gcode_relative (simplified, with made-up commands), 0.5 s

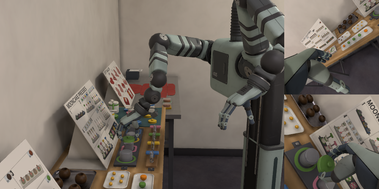R 544 29 78, 5 -1 -100, 99 -11 5, 45, tips 12 7 104, 20 64 105, 5 66 105, -8 36 47. L 308 471 273, 0 0 -100, -100 0 0, 81, tips 13 10 103, 18 -89 104, 3 -89 105, -11 -90 102. Base. Camera 805 1329 625, -23 -94 -26, -97 25 -2

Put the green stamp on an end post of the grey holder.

T1 G91 G1 X8.3 Y29.7 Z-16.8 A0.1 B-0.1 C2.0 S29.9
T2 G91 G1 X-0.1 Y-0.1 Z0.0
